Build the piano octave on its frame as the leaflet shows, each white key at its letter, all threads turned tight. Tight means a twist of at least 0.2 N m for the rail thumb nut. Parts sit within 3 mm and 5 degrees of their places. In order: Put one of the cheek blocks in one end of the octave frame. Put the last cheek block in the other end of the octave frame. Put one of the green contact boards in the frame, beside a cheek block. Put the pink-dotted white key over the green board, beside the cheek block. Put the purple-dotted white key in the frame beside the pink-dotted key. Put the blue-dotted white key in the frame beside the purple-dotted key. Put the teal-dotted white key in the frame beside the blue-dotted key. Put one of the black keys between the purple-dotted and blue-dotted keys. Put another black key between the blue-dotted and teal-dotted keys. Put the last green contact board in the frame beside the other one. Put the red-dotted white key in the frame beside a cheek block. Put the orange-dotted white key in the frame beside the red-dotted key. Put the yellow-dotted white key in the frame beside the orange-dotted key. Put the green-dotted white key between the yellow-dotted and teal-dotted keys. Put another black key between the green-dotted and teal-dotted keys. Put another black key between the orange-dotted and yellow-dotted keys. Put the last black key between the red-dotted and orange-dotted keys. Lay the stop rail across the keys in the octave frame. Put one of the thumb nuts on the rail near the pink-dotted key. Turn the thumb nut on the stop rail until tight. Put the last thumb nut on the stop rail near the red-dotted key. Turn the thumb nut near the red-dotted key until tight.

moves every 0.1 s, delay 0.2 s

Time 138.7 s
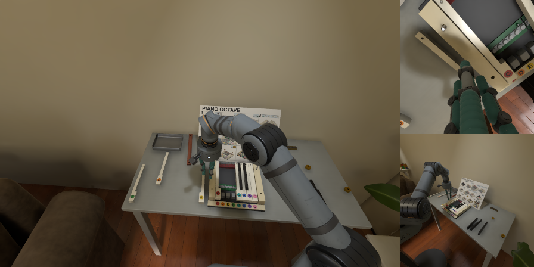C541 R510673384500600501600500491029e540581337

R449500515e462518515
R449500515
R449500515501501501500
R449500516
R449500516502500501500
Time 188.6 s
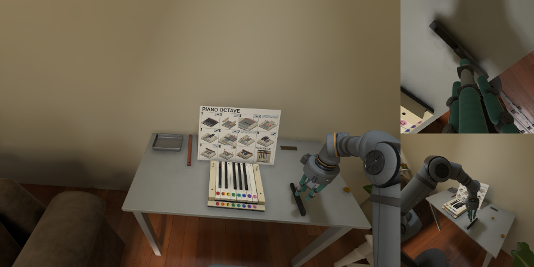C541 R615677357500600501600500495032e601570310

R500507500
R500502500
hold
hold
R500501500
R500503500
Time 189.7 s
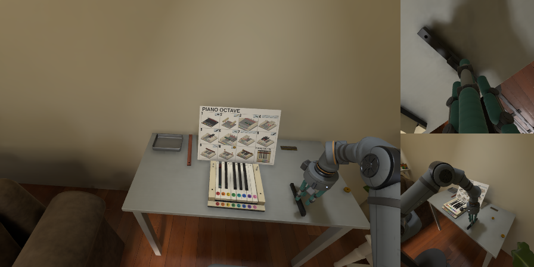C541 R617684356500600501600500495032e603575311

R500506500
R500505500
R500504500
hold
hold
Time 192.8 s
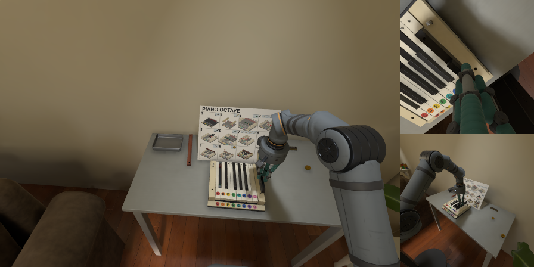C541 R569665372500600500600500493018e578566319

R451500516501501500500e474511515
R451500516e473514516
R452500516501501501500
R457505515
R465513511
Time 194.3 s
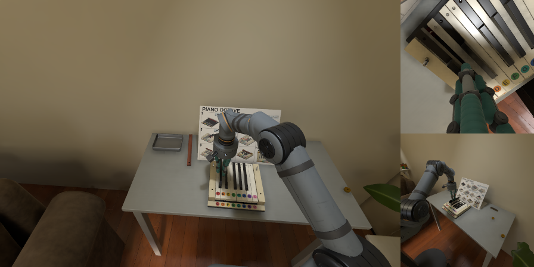C541 R529673386499600501600501490018e553578335

R499505499501500499500
R500506500
R500506500
R500505500
R500505500
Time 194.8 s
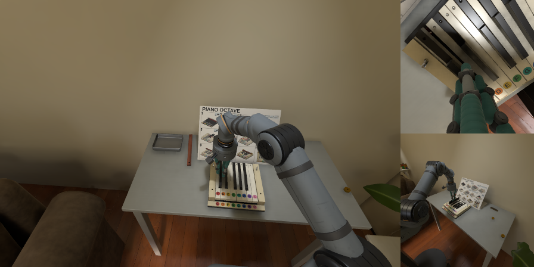C541 R529675386500600502600500490018e552579335

R500506500
R500506500
R500505500
R500505500
R500506500
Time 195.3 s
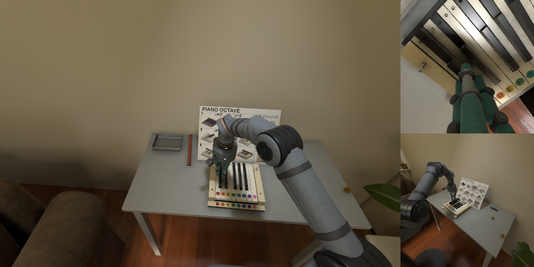C541 R529678386500600502600500490018e552581335

R500505500
hold
hold
R500500500500500501510
R499500500500500500505
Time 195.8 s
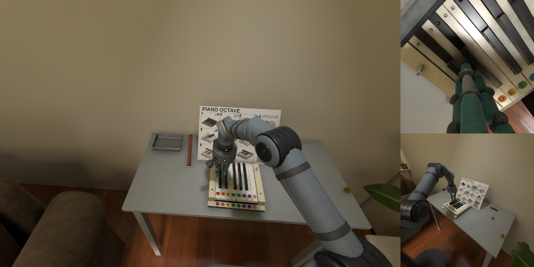C541 R529681386500600502600500490018e552582336

hold
R500494500
R500485500
R495478504500499501500
R488477511500499500523
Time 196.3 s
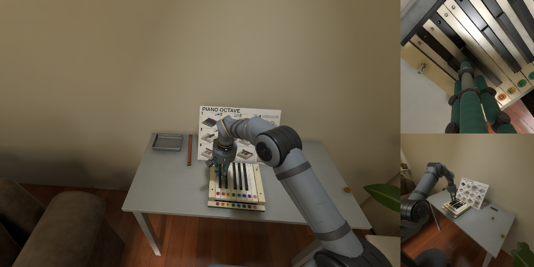C541 R529679386500600502600500490023e552581336

R477483521500499500500e485505515
R467494528500498500500
R463500533500497500500
R461501534
R461500534501498500500
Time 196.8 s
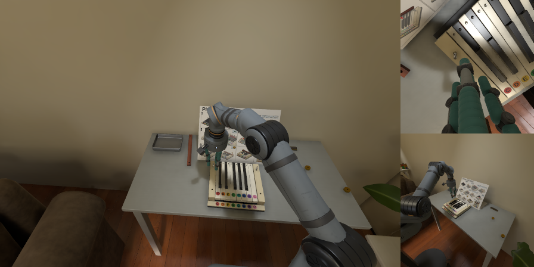C541 R517670396499600502600501493039e546581342

R461500534501497501500
R463502533502497501500
R465506531502498500500
R472513525502498500500e466531517
R480522517e476532511
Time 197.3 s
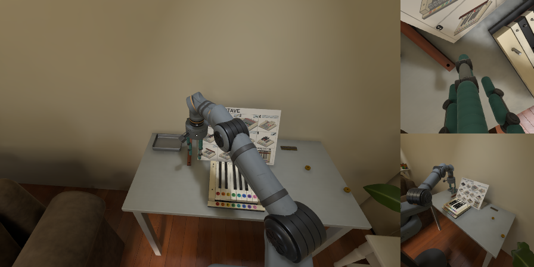C541 R497671414498600502600502498046e526592358

R491525510
R497521506
R499513503
R499505502
R500501501
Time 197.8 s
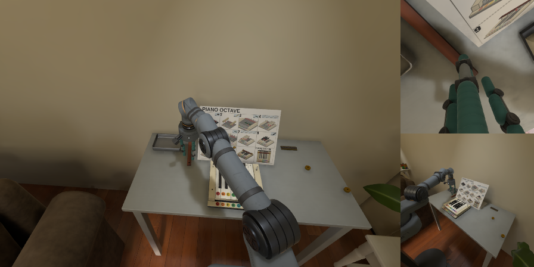C541 R490682420498600503600502499046e514606364

hold
hold
R500502500
R500504500
R500505500
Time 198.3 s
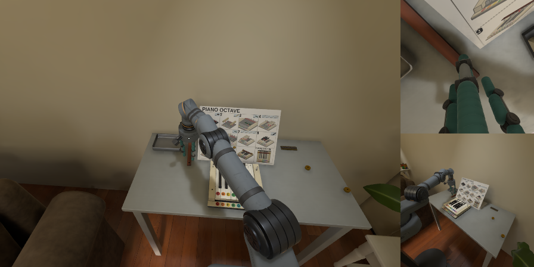C541 R490682420498600504600502499046e515607364

R500505500
R500506500
R501506500
R501505500
R500505500
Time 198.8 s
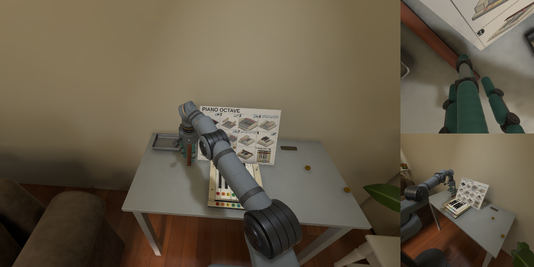C541 R490685420498600504600502499046e515608364

R500506500
R500506500
R500506500500500499500
R500505500
R500505500
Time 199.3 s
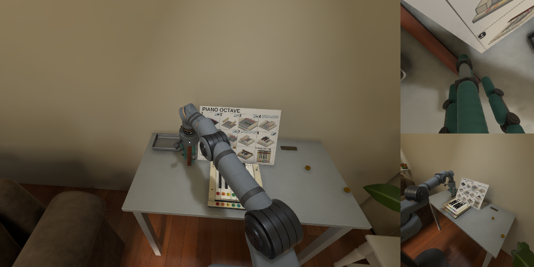C541 R490688420498600503600502499046e515610364

R501506501
R501506501
R500506500
R499505500
R500504500
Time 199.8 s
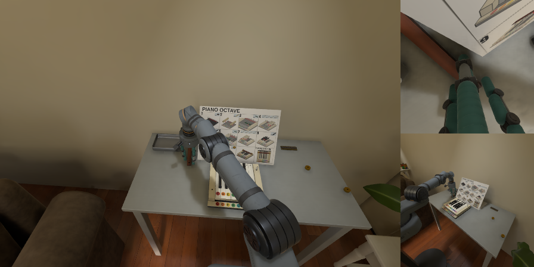C541 R490691420499600503600501499046e514612364

hold
hold
hold
R500500500500500500477
hold
hold
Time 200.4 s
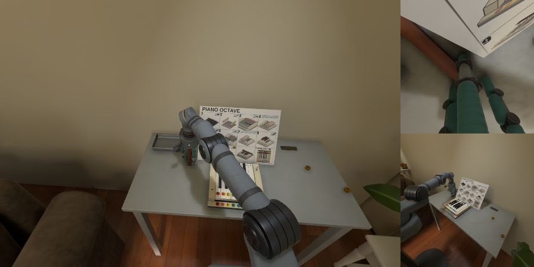C541 R490693420499600504600501499046e514613364

hold
hold
hold
hold
hold
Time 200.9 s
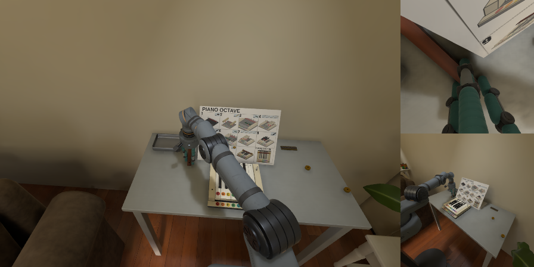C541 R490693420499600504600501499033e514613364

R500497500
R500489500
R500478500
R500466500
R500459496500498500500
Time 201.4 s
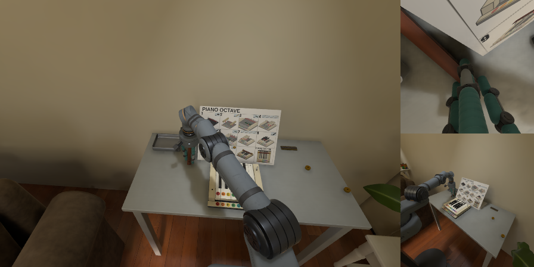C541 R490690420499600504600501499032e514611364

R499459484499494500500
R500466472499488500500
R504481460499481499500e517454474
R513494457499476499500e522455471
R530499469499475500500
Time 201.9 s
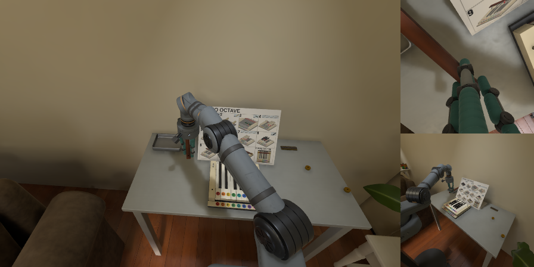C541 R490670412499600504599501513032e518595359

R546499485499475500500
R553500494498477500500
R552500497499478500500
R551500498499478500500
R552500498499479500500
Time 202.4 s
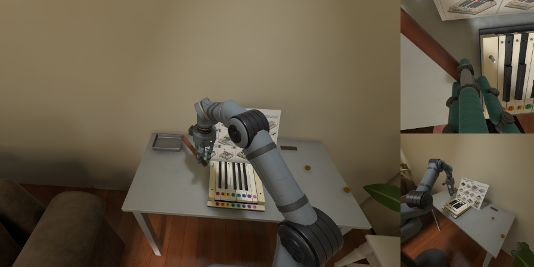C541 R510670400498600503583500556032e535578349

R553500499500479500500
R553500499500479500500
R552499498500478499500
R552500498500478499500e531499496
R551500499500479500500e532501495
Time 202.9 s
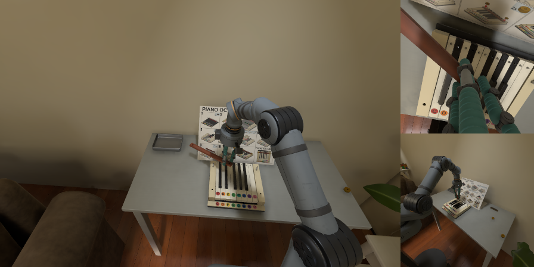C541 R539669399497600502554500584032e554573346

R550499499500479500500
R546499499500481500500
R538501499500484499500
R525506499501490499500
R513509499501495500500
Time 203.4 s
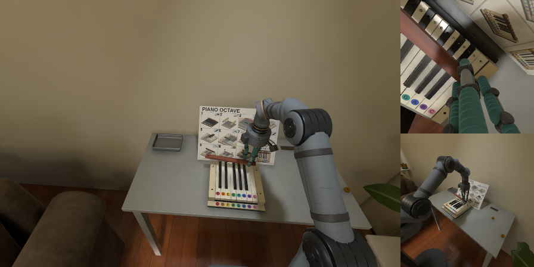C541 R565669398497600501518500598032e570572344

R505506500500498500500
hold
hold
hold
R499500500
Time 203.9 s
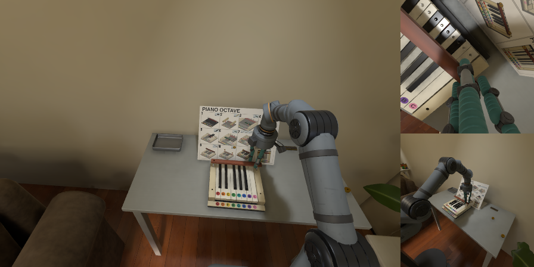C541 R571672398497600501511499599032e575573344

R499502500499500500500
R499505500
R500506501499500499500
R500505500
R500505500
R500506500
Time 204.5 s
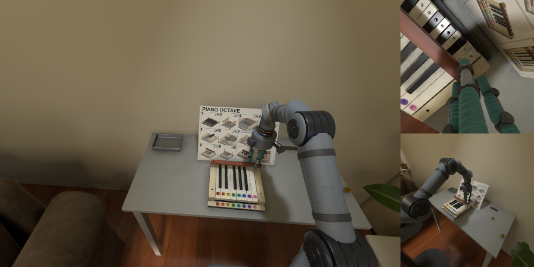C541 R570674398498600500511501599032e574575345

R501507500
R501507500
R501507500
R501507500
R501507500
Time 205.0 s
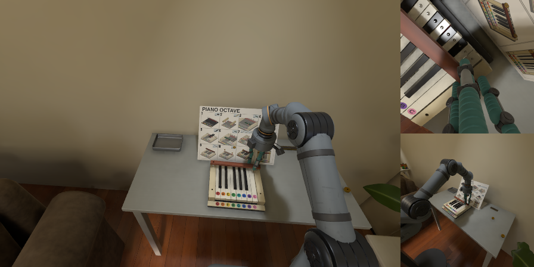C541 R570676398496600500511501599032e575576346

R501507500
R501507500500500498500
R501507499
R500500500500500500500
R500500500500500499500
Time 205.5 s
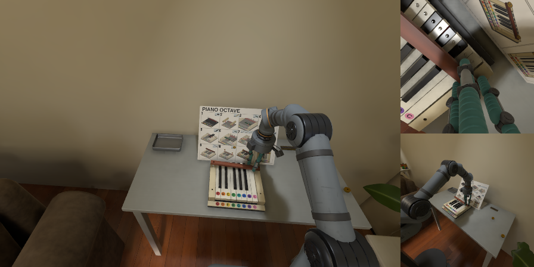C541 R570679398496600500511501599032e575578347

hold
hold
hold
hold
R500493500499500498500
